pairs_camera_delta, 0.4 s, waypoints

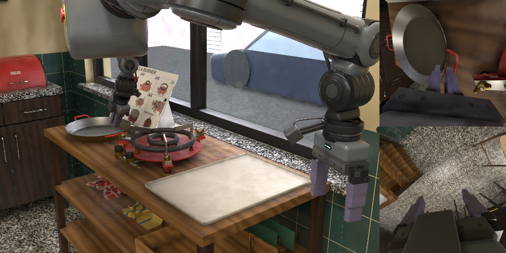R 262 135 793, 1 95 30, 30 28 -91, 94. L -318 -17 1866, -29 72 63, 53 67 -52, 15. Base. Camera 1484, -1 -95 -30

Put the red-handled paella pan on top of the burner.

R: position x=+0 y=+0 z=+0 | L: position x=-17 y=+64 z=+47 rotation rx=+0.4 ry=-1.0 rz=-0.6 | base forward=+0 left=+0 turn_left=+0.0
